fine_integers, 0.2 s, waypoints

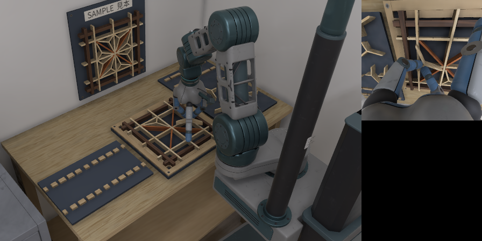R 428 62 866, 7 -11 -99, 63 78 -4, 0, tips 0 -10 157, 129 0 133, 0 9 157, -126 0 136. Base. Camera -408 785 1759, 59 -49 -64, -60 -80 5
42764,6240,86566,10113,28601,-1211,0,0,-1001,15707,12887,0,13320,0,867,15683,-12574,0,13595,0,0,0

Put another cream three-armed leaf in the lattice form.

42730,6167,86159,10218,28467,-1104,0,0,-315,15334,12841,0,13274,0,-54,15168,-12545,0,13631,8,1,-2
